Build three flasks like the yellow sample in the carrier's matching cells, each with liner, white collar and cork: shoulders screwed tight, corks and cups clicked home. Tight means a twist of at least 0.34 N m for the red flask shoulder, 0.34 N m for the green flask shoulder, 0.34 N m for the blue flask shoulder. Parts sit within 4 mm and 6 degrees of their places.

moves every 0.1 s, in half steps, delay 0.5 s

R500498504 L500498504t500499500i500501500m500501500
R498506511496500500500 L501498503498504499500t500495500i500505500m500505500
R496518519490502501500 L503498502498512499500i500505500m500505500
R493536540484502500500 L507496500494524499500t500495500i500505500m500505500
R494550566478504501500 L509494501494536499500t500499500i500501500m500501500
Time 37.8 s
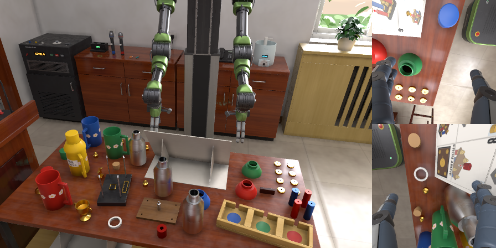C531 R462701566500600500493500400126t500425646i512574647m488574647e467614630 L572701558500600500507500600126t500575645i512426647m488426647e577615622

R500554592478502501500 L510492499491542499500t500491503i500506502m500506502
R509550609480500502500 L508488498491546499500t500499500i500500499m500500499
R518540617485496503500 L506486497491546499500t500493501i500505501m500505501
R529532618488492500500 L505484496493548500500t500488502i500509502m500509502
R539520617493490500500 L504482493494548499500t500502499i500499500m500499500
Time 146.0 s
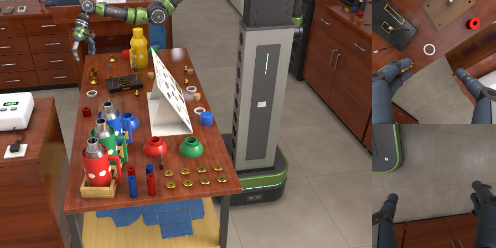C535 R624764829494598521472479593126t500425646i512574647m488574647e648693751 L371699695500600500447500415078t500548646i512453646m488453647e465657723

hold
hold
hold
hold
R502506499e500506500 L502504499e499504498
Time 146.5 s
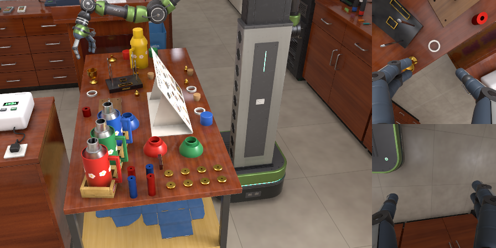C535 R623764835494598521472479593126t500425646i512574647m488574647e646693758 L370699701500600500447500415078t500548646i512453646m488453647e464657730

R502518499e500518500 L503516497e499518498
R503536497e500536500 L503534497e499534498
R502554499e500548500 L503552497e500548500
R502564499e498554501 L502564499e500554500
R502562499e498556501 L502562499e500554500
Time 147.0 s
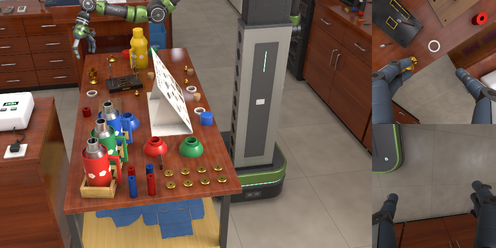C535 R623764835494598521472479593126t500425646i512574647m488574647e646693758 L370699701500600500447500415078t500548646i512453646m488453647e464657730

R502560499e500556500 L502558499e500554500
R502554499e500556500 L504552499e500554500
R502556499e500556500 L504552499e500554500
R502552499e500554500 L504552499e500554500
R502552499e500554500 L502550499e497552500
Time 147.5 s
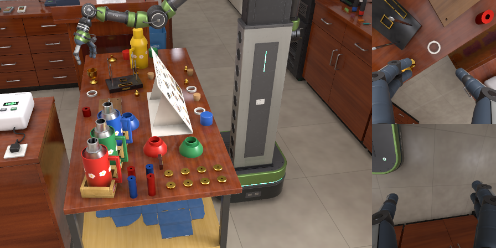C535 R623773835494598521472478593126t500425646i512574647m488574647e646699758 L370709700500600500447500415078t500548646i512453646m488453647e464663730

R502550499e500554500 L502548499e497552500
R502542499e502554499 L502540499e497550500
R502528499e500540500 L502526499e497538500
hold
hold
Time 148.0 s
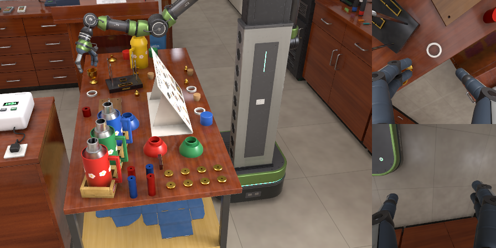C535 R623784835494598521472478593126t500425646i512574647m488574647e646710758 L370720700500600500447500415078t500548646i512453646m488453647e464675730

hold
L503512497
L502526496
L502538496
L500540497
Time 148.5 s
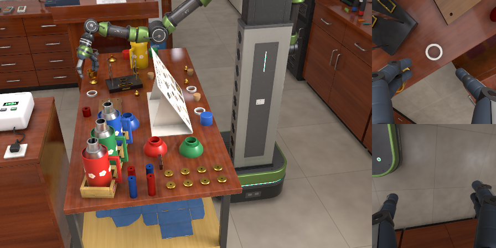C535 R623791835494598521472478593126t500425646i512574647m488574647e646720758 L370727700500600500447500415078t500548646i512453646m488453647e464684730

L502540499
L502542499
L503554500
L503566500
L503572500
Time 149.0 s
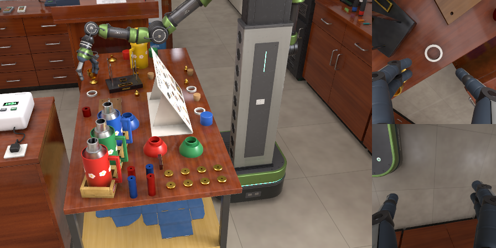C535 R623791835494598521472478593126t500425646i512574647m488574647e646720758 L370731700500600500447500415078t500548646i512453646m488453647e464684730

L503566500
L502544499
L503522497
hold
hold
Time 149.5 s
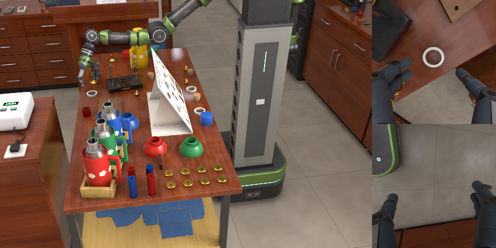C535 R623791835494598521472478593126t500425646i512574647m488574647e646720758 L370742700500600500447500415078t500548646i512453646m488453647e464685730

hold
L503512500
L504528502
L504538502
L504536502
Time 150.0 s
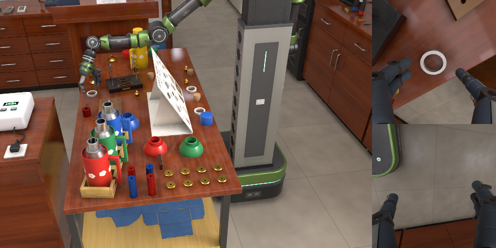C535 R623791835494598521472478593126t500425646i512574647m488574647e646720758 L370749700500600500447500415078t500548646i512453646m488453647e464684730

L503530500501500502500
L502524499
hold
hold
hold
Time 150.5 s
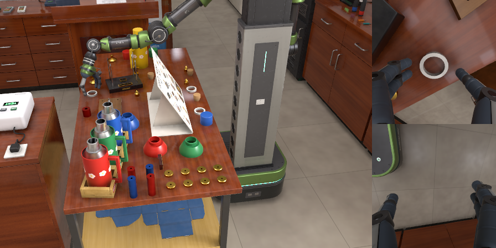C535 R623791835494598521472478593126t500425646i512574647m488574647e646720758 L370754700500600500447500415078t500548646i512453646m488453647e464684730

hold
L504502499t500495500i500506500m500505500
L504498499
hold
Lt500495500i500505500m500505500
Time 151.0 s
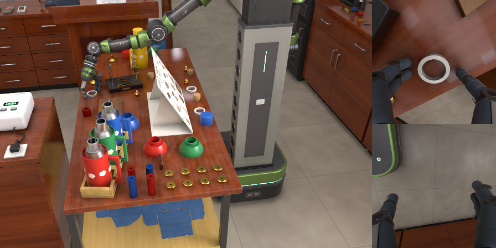C535 R623791835494598521472478593126t500425646i512574647m488574647e646720758 L370757700500600501447500415078t500548646i512453646m488452646e463682730

L503498500t500495500i500505500m500505500
Lt500495500i500505500m500505500
Lt500495500i500505500m500505500
Lt500495500i500505500m500505500
Lt500495500i500505500m500505500
L502498499500498500500t500495500i500505500m500505500
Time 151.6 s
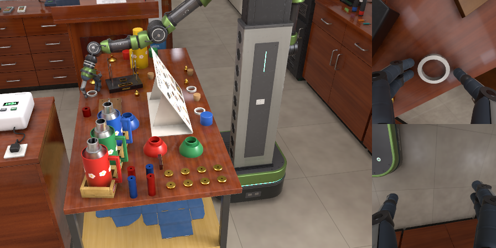C535 R623791835494598521472478593126t500425646i512574647m488574647e646720758 L370757700500600500447500415069t500543646i512458646m488457646e463683730

Lt500495500i500505500m500505500
L503498500500500500500t500498500i500501500m500505500
Lm500501500
L504498499500500500500t500486497i500510499m500509499
Lt500473492i500519496m500518496
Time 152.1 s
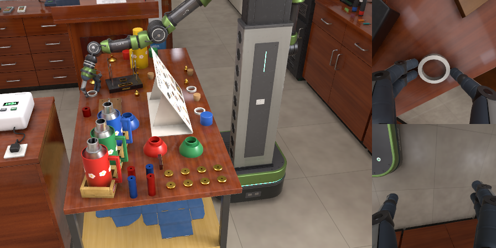C535 R623791835494598521472478593126t500425646i512574647m488574647e646720758 L370757700500600500447500415055t500537646i512465646m488464646e463683730

L503498497500500500500t500466486i500526492m500526492
L502498499t500468487i500526492
L502496499500502500500t500468488i500528492m500528492
L502482499t500469489
L502460499
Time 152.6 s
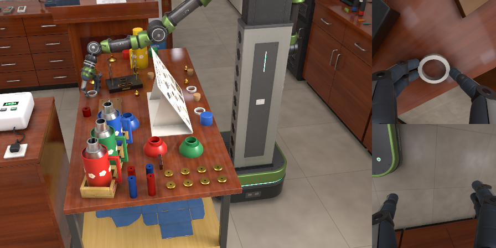C535 R623791835494598521472478593126t500425646i512574647m488574647e646720758 L370757700500600500447500415050t500534646i512467646m488467647e463683730

L502426499500502500500
L499394498500504500500
L495372497500508500500
L489362494500514500500
L482360492502520499500
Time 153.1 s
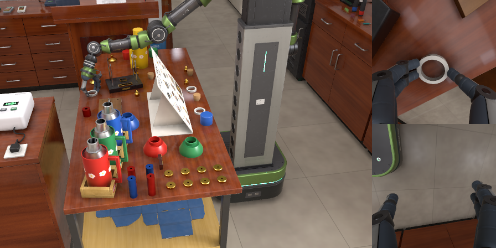C535 R623791835494598521472478593126t500425646i512574647m488574647e646720758 L370756700500600500447500415047t500531644i512467646m488467646e463683730

L475360490502528499500
L470362487502536499500
L463364485500542500500
L461366483500544500500
L459368483501546502500
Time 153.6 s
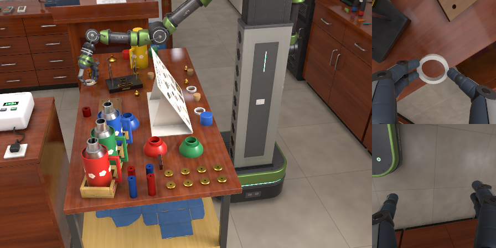C535 R623791835494598521472478593126t500425646i512574647m488574647e646720758 L369736700500600500444500417047t500531644i512467646m488467646e465685730

L464384483501542502500
L470406487501534502500
L481436490500524500500
L489462494
L497484497
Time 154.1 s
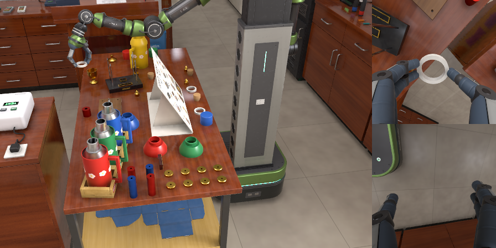C535 R623791835494598521472478593126t500425646i512574647m488574647e646720758 L363709698500600500425500433047t500531644i512467646m488467646e458674726

hold
hold
hold
B495499502
B486497506
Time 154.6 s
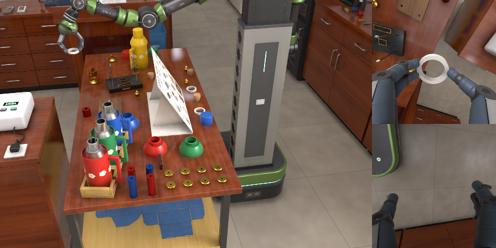C535 R623791835494598521472478593126t500425646i512574647m488574647e646720758 L356691695500600500412501452047t500531644i512467646m488467646e452661723

B475495510
L506496489501500502500 B464493514
B455491518
B447489521
B441487524
Lt500470489i500529491m500529491 B435486526
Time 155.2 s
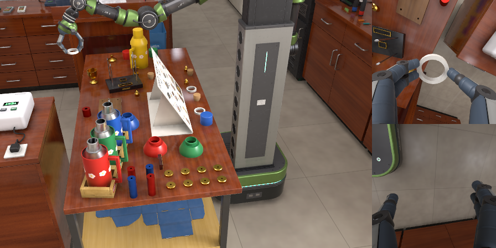C535 R623791832494598520471479593126t500425646i512574647m488574647e647720756 L357691691501600500413500452047t500531644i512467646m488467646e453661719

B432485528
B430485528
B429485529
R501500502 B430485528
B433485527
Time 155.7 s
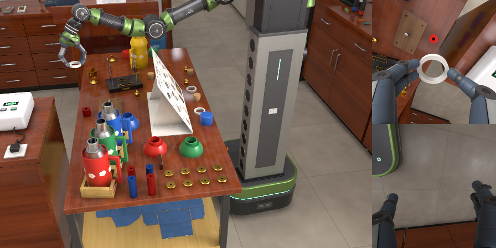C535 R625791809492598520464479591126t500425646i512574647m488574647e654720737 L371691648500600500416500445047t500531644i512467646m488467646e463661688

B438487525
B444488523
B451490520
B460491517
B469494513
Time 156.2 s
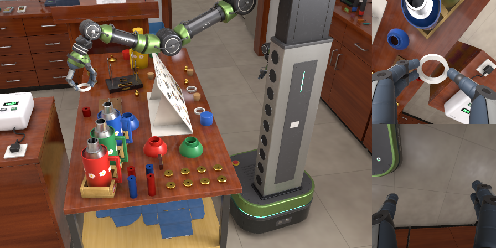C535 R631791778490598519455478587126t500425646i512574647m488574647e667720709 L394691592500600500422500437047t500531644i512468646m488467646e481661641

B480496508
B490498504
hold
hold
hold
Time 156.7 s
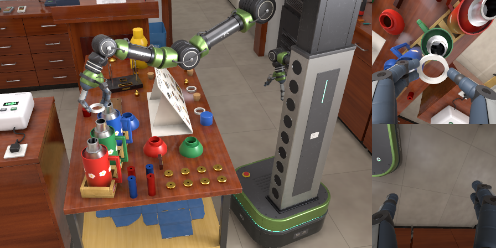C535 R637791756489598519449478583126t500425646i512574647m488574647e678720689 L415691553500600501427500432047t500531644i512468646m488467646e499661607

hold
hold
hold
hold
hold
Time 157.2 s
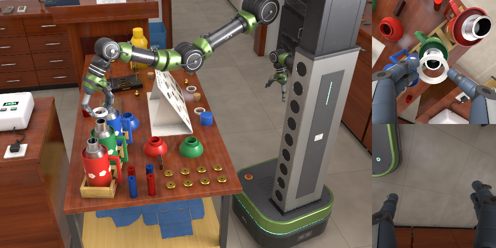C535 R638791753489598518448478583126t500425646i512574647m488574647e681720685 L417691549500600500428500431047t500531644i512468646m488467646e503661600

L497512505
L492528509
L492540509
L498540507501500502500t500470490
L500528503
